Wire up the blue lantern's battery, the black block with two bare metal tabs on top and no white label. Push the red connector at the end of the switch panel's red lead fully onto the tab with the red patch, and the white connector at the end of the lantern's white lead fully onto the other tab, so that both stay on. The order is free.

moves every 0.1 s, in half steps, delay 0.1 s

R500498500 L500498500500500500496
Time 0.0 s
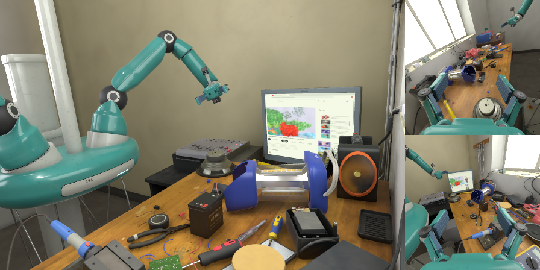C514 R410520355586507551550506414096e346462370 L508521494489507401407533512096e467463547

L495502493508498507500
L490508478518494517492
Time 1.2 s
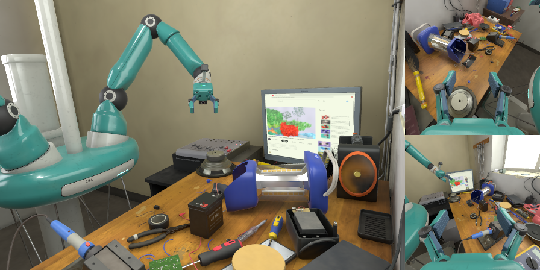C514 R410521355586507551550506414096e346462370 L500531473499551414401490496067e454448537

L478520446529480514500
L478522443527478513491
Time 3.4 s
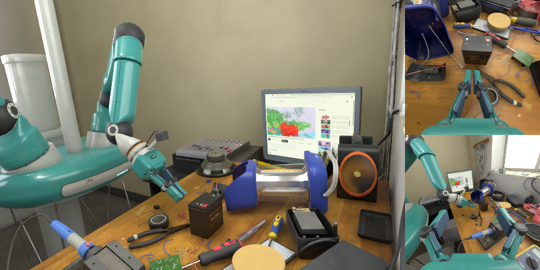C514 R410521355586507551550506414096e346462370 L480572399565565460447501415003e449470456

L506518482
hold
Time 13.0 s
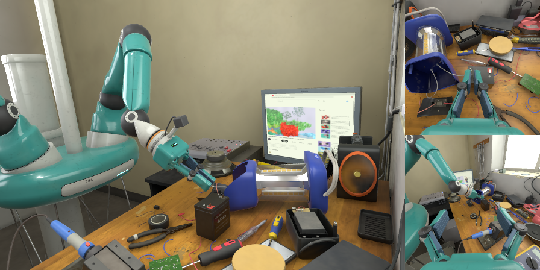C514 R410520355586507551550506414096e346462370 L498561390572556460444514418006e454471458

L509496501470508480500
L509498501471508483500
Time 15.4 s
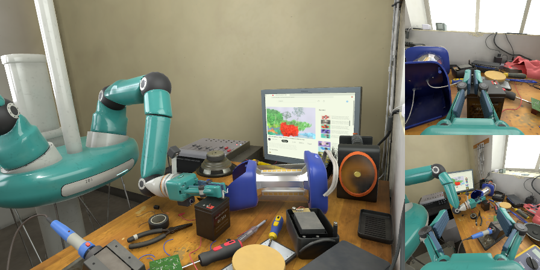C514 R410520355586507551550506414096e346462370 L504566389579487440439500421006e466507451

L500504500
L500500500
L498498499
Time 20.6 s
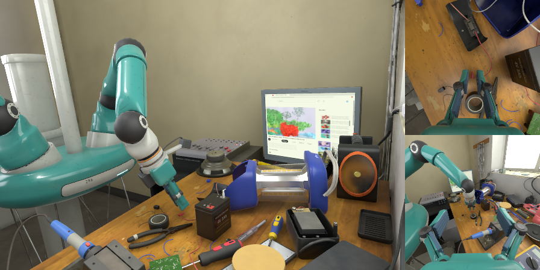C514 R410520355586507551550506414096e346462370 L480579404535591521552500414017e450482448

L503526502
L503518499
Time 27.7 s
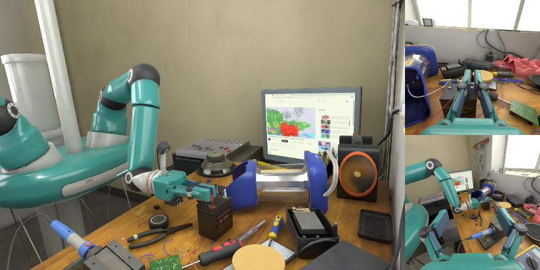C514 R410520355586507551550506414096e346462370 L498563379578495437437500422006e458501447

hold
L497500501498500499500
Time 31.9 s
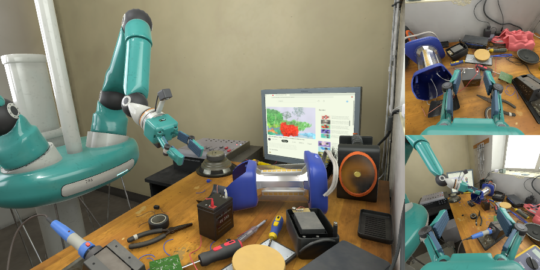C514 R410520355586507551550506414096e346462370 L489545395562547437428504431048e453456474

L496490507
hold
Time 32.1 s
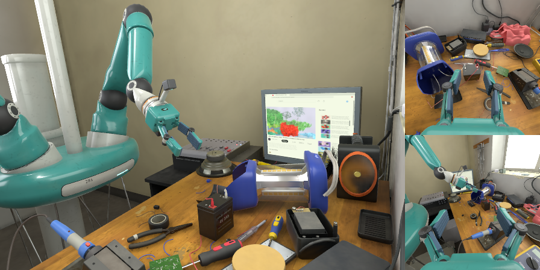C514 R410520355586507551550506414096e346462370 L488541399554557438424500434048e453452480

hold
hold
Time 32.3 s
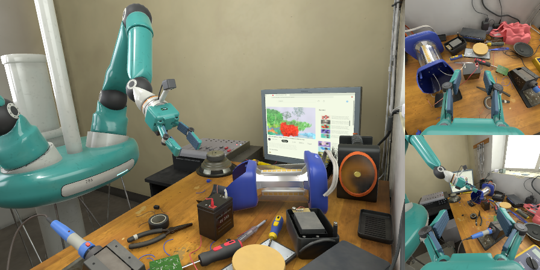C514 R410520355586507551550506414096e346462370 L488541398554557438424501435048e452452480

hold
L500498500
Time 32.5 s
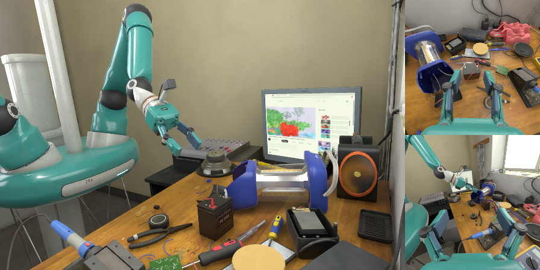C514 R410520355586507551550506414096e346462370 L488541398554557438424500435048e452452480

hold
hold
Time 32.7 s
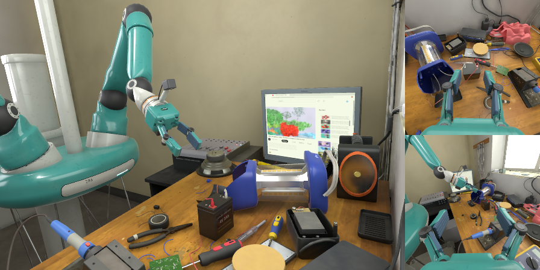C514 R410520355586507551550506414096e346462370 L488541398554557438424501434048e452452480

hold
hold
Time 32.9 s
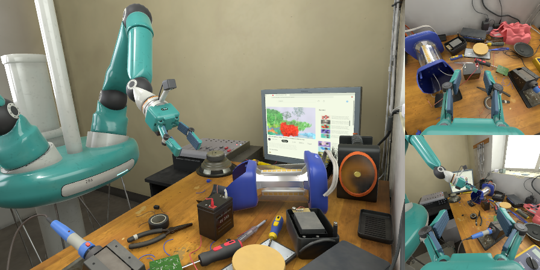C514 R410520355586507551550506414096e346462370 L488541398554557438424501434048e452452480

hold
hold
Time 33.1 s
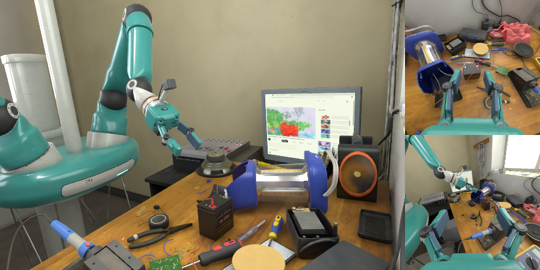C514 R410520355586507551550506414096e346462370 L488541398554557438424501434048e452452480

done
